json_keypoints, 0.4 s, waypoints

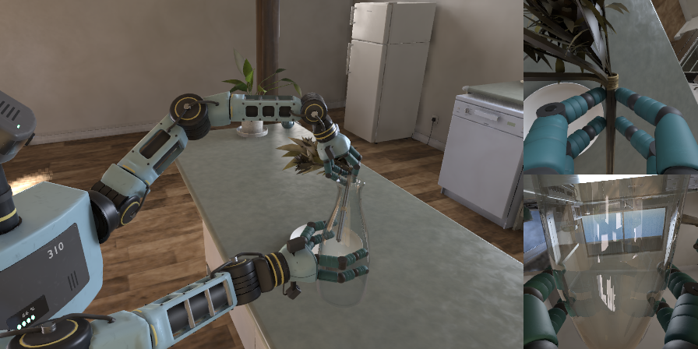R 594 299 1096, 69 72 7, -72 69 8, 97, tips 19 -56 132, 19 57 132, -19 50 131, -19 -49 131. L 537 631 1090, 45 22 -87, 89 1 46, 8, tips 19 12 130, 19 -13 131, -19 -13 130, -19 12 130. Camera 690 -335 1542, -35 83 -43, 92 39 0
{"right": {"points": [511.2, 213.3, 1086.9, 636.5, 259.1, 1091.1, 552.4, 339.5, 1100.7], "thumb": [18.6, -55.6, 131.8], "index": [18.6, 57.3, 131.7], "middle": [-18.6, 50.1, 131.2], "ring": [-18.6, -48.8, 131.3]}, "left": {"points": [483.5, 603.7, 1193.7, 549.8, 630.9, 1096.3, 524.7, 630.5, 1083.2], "thumb": [18.6, 11.9, 130.2], "index": [18.6, -12.6, 130.7], "middle": [-18.6, -12.7, 130.5], "ring": [-18.6, 11.8, 130.3]}}

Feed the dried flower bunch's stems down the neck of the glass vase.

{"right": {"points": [502.9, 191.0, 1095.1, 622.9, 241.4, 1102.7, 549.7, 311.1, 1115.0], "thumb": [18.5, -33.2, 133.7], "index": [18.6, 19.7, 132.4], "middle": [-18.6, 12.1, 126.9], "ring": [-18.6, -11.0, 126.6]}, "left": {"points": [463.5, 575.5, 1294.0, 546.7, 604.5, 1211.9, 531.2, 610.8, 1200.9], "thumb": [18.6, -0.6, 125.0], "index": [18.6, 6.3, 121.5], "middle": [-18.6, 6.0, 121.0], "ring": [-18.6, -5.8, 121.4]}}
